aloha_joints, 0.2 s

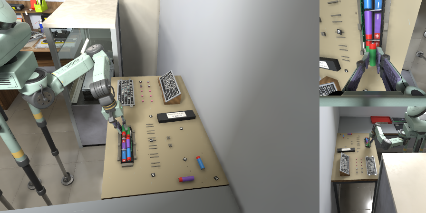R joints -48 104 77 132 89 89 2, 617 -121 851, 31 1 -95, -95 -2 -31, 17. Torso joints 559. Base. Camera 675 -835 1554, 13 77 -62, 99 -12 6
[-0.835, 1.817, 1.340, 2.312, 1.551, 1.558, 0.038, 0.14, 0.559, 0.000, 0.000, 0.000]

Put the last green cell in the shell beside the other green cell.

[-0.836, 1.812, 1.350, 2.321, 1.561, 1.552, 0.032, 0.00, 0.559, 0.000, 0.000, 0.000]
